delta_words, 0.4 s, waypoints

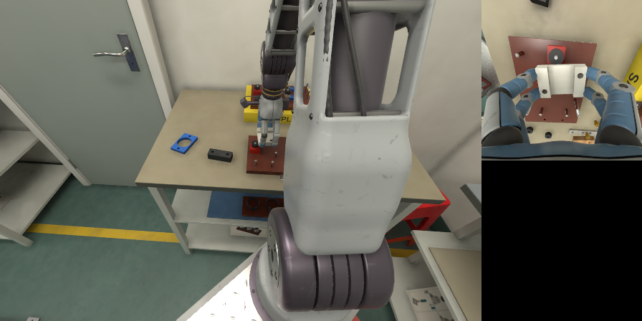R 88 458 537, -1 100 1, -3 -1 100, 71, tips 18 -44 147, 18 43 147, -18 43 147, -18 -44 147. Base. Camera 543, 0 74 67, 100 0 0

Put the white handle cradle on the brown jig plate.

R right 20 down 14 near 14 cw 6 close 15t500510499i500483498m500483498r500518498 B500500500
